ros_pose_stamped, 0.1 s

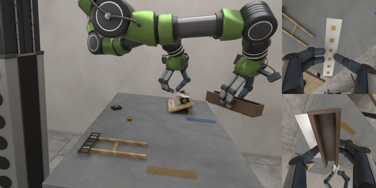R 716 -189 242, -18 16 -97, -76 -65 3, 38, tips 0 -27 145, 12 28 146, -12 28 146. L 550 -27 212, -1 0 -100, 82 57 -1, 18, tips 0 19 129, 12 -17 131, -12 -17 131. Base. Camera 490 -808 408, -8 96 -27, 99 10 7
right_pose: {position: {x: 0.7159, y: -0.1887, z: 0.2421}, orientation: {x: -0.900, y: 0.417, z: 0.118, w: 0.037}}
right_gripper: {position: 0.0376}
right_thumb: {thumb_x: 0.0000, thumb_y: -0.0266, thumb_z: 0.1451}
right_index: {index_x: 0.0115, index_y: 0.0281, index_z: 0.1457}
right_middle: {middle_x: -0.0115, middle_y: 0.0281, middle_z: 0.1458}
left_pose: {position: {x: 0.5499, y: -0.0270, z: 0.2122}, orientation: {x: -0.464, y: -0.886, z: 0.003, w: 0.003}}
left_gripper: {position: 0.0185}
left_thumb: {thumb_x: 0.0000, thumb_y: 0.0190, thumb_z: 0.1294}
left_index: {index_x: 0.0115, index_y: -0.0166, index_z: 0.1307}
left_middle: {middle_x: -0.0115, middle_y: -0.0166, middle_z: 0.1306}
base: {forward: 0.0000, left: 0.0000, turn_left: 0.000}

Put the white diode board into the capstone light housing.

right_pose: {position: {x: 0.7157, y: -0.1887, z: 0.2436}, orientation: {x: -0.900, y: 0.417, z: 0.117, w: 0.037}}
right_gripper: {position: 0.0228}
right_thumb: {thumb_x: 0.0000, thumb_y: 0.0023, thumb_z: 0.1332}
right_index: {index_x: 0.0115, index_y: 0.0048, index_z: 0.1385}
right_middle: {middle_x: -0.0115, middle_y: 0.0047, middle_z: 0.1386}
left_pose: {position: {x: 0.5910, y: -0.0514, z: 0.2302}, orientation: {x: -0.425, y: -0.905, z: 0.000, w: 0.001}}
left_gripper: {position: 0.0037}
left_thumb: {thumb_x: 0.0000, thumb_y: 0.0100, thumb_z: 0.1250}
left_index: {index_x: 0.0115, index_y: -0.0096, index_z: 0.1271}
left_middle: {middle_x: -0.0115, middle_y: -0.0097, middle_z: 0.1272}
base: {forward: 0.0000, left: -0.0001, turn_left: 0.000}
